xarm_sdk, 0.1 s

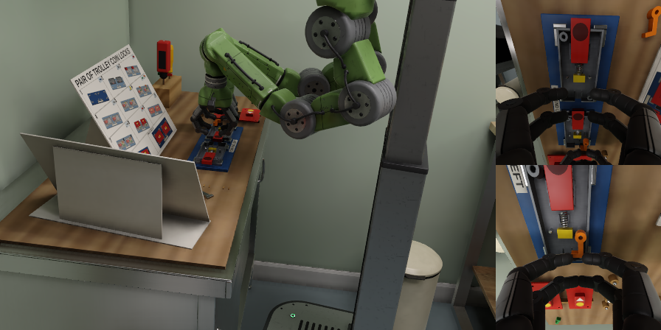R 458 -145 53, 4 -21 -98, 99 16 0, 11, tips 18 -14 131, 18 13 131, -18 6 130, -18 -6 130. L 408 47 73, 2 -11 -99, 99 16 1, 28, tips 18 22 131, 18 -22 131, -18 -22 130, -18 22 130. Base. Camera -38 1408 621, 22 -88 -41, -96 -27 6
right.set_servo_cartesian([457.9, -144.7, 52.5, 179.9, 12.2, 99.4])
right.set_gripper_position(74)
right.move_thumb(18.5, -14.2, 131.0)
right.move_index(18.4, 12.8, 131.0)
right.move_middle(-18.4, 5.7, 130.4)
right.move_ring(-18.4, -5.7, 130.3)
left.set_servo_cartesian([408.1, 46.6, 72.6, 179.6, 6.3, 98.9])
left.set_gripper_position(190)
left.move_thumb(18.4, 22.4, 131.0)
left.move_index(18.4, -21.9, 130.8)
left.move_middle(-18.4, -22.0, 130.3)
left.move_ring(-18.4, 21.8, 130.4)
base.move(0.0, 0.0, 0.0)

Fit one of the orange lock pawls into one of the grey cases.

right.set_servo_cartesian([456.2, -144.7, 48.1, 179.8, 12.2, 98.8])
right.set_gripper_position(0)
right.move_thumb(18.5, -8.9, 127.8)
right.move_index(18.4, 3.6, 125.7)
right.move_middle(-18.4, -2.7, 125.7)
right.move_ring(-18.4, 2.6, 125.8)
left.set_servo_cartesian([408.3, 46.4, 72.5, 179.6, 6.3, 98.9])
left.set_gripper_position(192)
left.move_thumb(18.4, 22.8, 131.0)
left.move_index(18.4, -22.0, 130.8)
left.move_middle(-18.4, -21.4, 130.4)
left.move_ring(-18.4, 21.4, 131.1)
base.move(0.0, 0.1, 0.0)
